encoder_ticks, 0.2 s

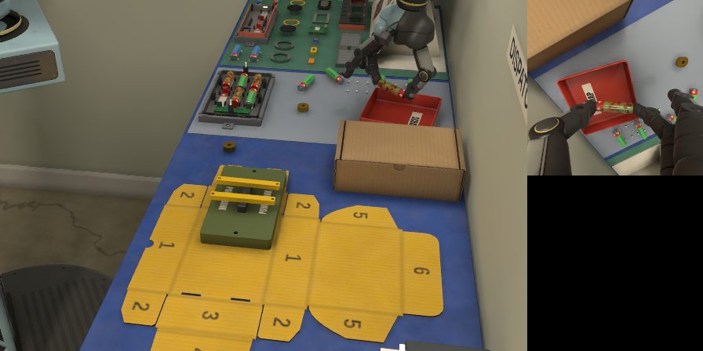R joints 45 66 52 74 -46 66 -107, 827 -220 916, -5 10 -99, -44 89 11, 59, tips 0 -44 176, 30 96 176, 0 39 178, -30 94 177. Torso joints 552. Base. Camera 18 -1348 1610, 34 75 -57, 91 -41 0
2557,2803,2638,2891,1522,2799,832,59,0,-44,176,30,96,176,0,39,178,-30,94,177,552,0,0,2048

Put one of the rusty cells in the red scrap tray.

2538,2842,2654,2817,1492,2852,643,44,0,-30,173,30,96,176,0,21,174,-30,94,177,552,0,0,2048
